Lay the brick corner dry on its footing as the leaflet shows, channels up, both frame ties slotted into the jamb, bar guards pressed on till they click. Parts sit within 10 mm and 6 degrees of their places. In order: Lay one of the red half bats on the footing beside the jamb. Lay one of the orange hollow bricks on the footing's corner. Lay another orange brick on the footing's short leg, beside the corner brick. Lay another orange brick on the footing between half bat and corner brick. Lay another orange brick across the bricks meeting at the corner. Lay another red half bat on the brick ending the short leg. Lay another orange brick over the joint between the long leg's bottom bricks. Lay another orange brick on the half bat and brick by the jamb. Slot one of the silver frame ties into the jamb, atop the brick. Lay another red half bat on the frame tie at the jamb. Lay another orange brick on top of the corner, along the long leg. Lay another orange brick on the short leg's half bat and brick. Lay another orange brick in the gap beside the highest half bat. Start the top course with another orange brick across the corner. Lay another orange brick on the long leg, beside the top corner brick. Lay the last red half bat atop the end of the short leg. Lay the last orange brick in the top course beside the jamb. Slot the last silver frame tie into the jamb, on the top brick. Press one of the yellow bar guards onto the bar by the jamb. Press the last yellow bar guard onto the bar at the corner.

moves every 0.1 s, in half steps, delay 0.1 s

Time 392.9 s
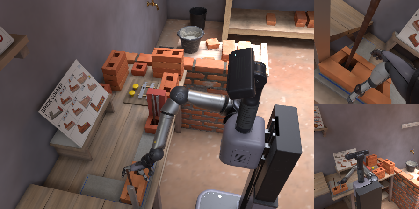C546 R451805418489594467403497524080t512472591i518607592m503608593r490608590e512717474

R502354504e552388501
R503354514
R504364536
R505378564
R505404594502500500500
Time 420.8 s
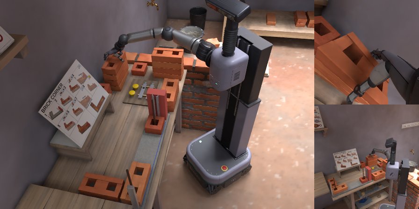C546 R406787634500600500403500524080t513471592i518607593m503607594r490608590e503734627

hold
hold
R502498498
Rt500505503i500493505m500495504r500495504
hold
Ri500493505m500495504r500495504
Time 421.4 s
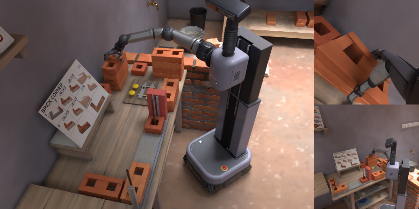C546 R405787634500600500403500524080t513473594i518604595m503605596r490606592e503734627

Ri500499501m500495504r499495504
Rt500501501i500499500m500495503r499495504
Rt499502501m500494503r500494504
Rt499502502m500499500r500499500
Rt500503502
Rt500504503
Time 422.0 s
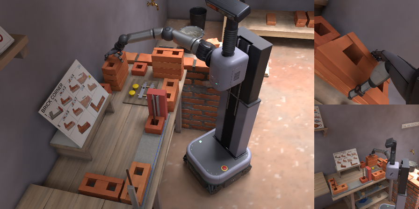C546 R405787634500600500403500524080t512478597i518602596m503600600r489600597e503734627

Rt500504502
Rt500503502
Rt500502501
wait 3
Rt500509503i500493503m500495501r500498501
Rt501523505i500487505m500491502r500496502
Rt502533505i500481507m500488503r500494502
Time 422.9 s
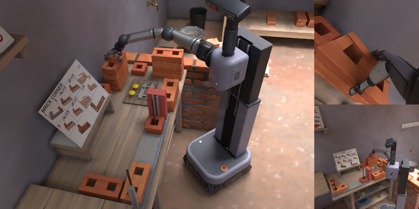C546 R405787634500600500403500524080t513485601i518601596m503600599r489601596e503734627

Rm500488503r500493503
R504496498t501528504
R504494498m500488503
R504492498t500526504
R504488498500500500500i499483506m500487503
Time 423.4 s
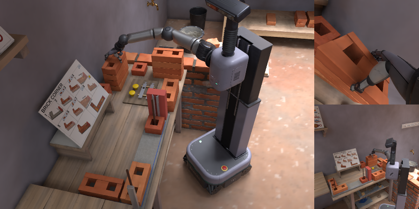C546 R405787634500600500403500524080t513490602i518599597m503599600r489600596e503734627

R504486498
R504480498
R504474498
R506460492
R509440481
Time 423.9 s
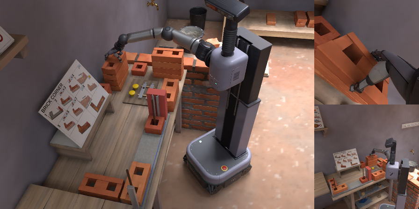C546 R405786634501600500403501524080t514488602i517598598m503598600r489598597e503734627

R519430453t498529504i500485505m501490502r501495502
R535424416
R550436385
R555444365t497529503m501489502r501494502
R558452359
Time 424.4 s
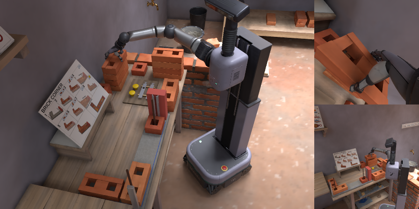C546 R411775619500600500403500524080t514488602i517598598m503598600r489598597e508733631

R558454357e496498498
R558456357
R558456357
R558458357
R558458357
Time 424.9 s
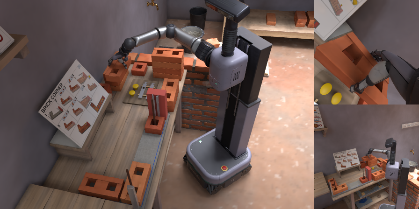C546 R421769590500600500403500524080t513488601i518598598m503598600r490598597e506731630

R558458357
R558458357
R558458359
R558458359
R558458359e462458420
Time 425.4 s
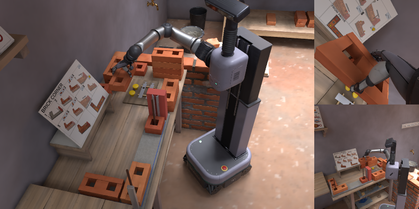C546 R431763562500600500403500524080t513488602i518598598m503598600r490598597e499723619

R558458359
R560458359
R558458359
R558458359
R558458359i500486505e484464383
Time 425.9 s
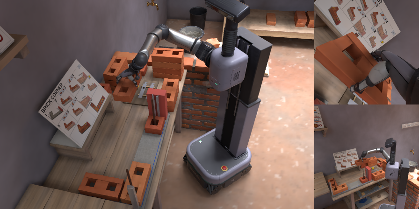C546 R442757534500600500403500524080t513488602i518598598m503598600r490598597e492714600

R558460359
R558460359
R558458359
R561458361e517480367
R561458361e525488364
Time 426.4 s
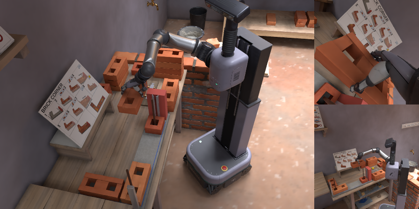C546 R452751505501600500403501524080t513488602i518598598m503598600r490598597e492708574

R561458361
R559462361
R559470363
R550488385
R536516422e534528420
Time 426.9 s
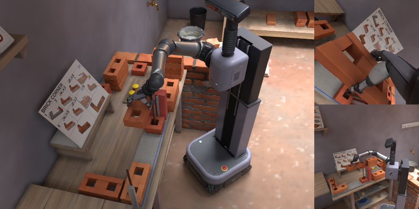C546 R463747478501600500403501524080t513488602i518598598m504598600r490598597e501708547

R518528463e512528459
R505522490500500502500e499522486
Re500508496
R504492504
hold
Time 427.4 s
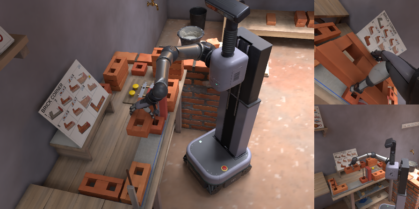C546 R464752473500600500403500524080t513488602i518598598m504598600r490598597e502712542

hold
R502512502i500487504m500489502
R500540502500500502500
R502580502
R502608502
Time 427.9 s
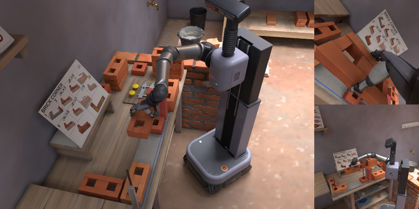C546 R464758473500600500403500524080t513488602i518598598m503598600r490598597e501714542

R504626502e480558497
R504636502
R506638504
R506638504
R506638502e499572484
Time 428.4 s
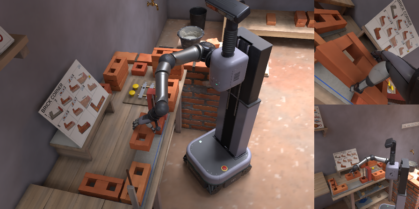C546 R464787473500600500403500524080t513488602i518598598m503598600r490598597e498726541

R506634502
R504620502
R504602502
R504576502
R504556502e510542491
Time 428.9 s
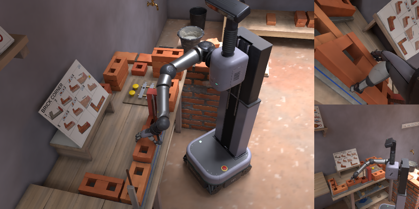C546 R464813473500600500403500524080t513488602i518598598m503598600r490598597e500740537

R504536502
R504522502
R502506502
hold
hold
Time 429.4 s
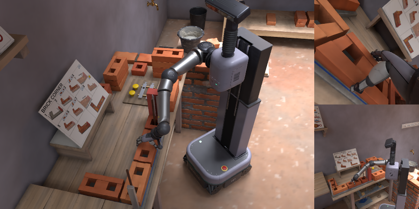C546 R464819473499600500403499524080t513488602i518598598m503598600r490598597e501745536

hold
R504502502t499514503i500494502m500494501r500497501
Rt499500500i500500501m500500501r500500501
Rt500498499i500501499m500501499r500501499
Rt500497498i500502498m500502498r500502498
Rt500497498i500503497m500503496r500503497
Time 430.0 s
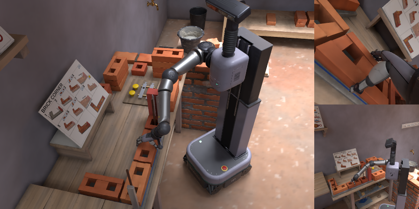C546 R464819473499600500403499524080t513485601i518600596m504599600r490600597e501745536

Rt502492496i500506496m500508494r500508494
Rt499488493i499507495
Rt497490494i499506496
Rt499495496i500502499
Rt500498498i500499502
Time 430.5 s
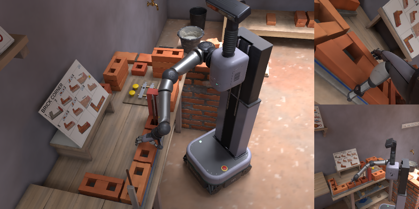C546 R465820473499600500403499524080t512473593i518609590m504607593r490608590e501745536

R502484500t501499498i500498502
R502462500
R500430504
R499398510e478436529
R491380527e470422544
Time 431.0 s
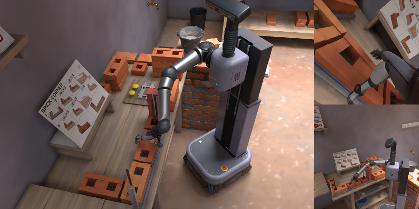C546 R464811473499600500403499524080t513472591i518607592m504608593r490608590e499740538

R483376549e463418562
R472396578504500500500e459428584
R464420604
R459450622506500498500
R455470631
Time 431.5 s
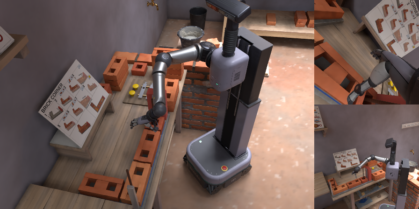C546 R459792488499600502403499524080t513472591i518607592m504608593r490608590e491725554

R453482635506500498500e472472620
R451488637506502498500e479484621
R451490637506502498500e487490621
R451490637506500498500e494492618
R453490635506500498500e502494616
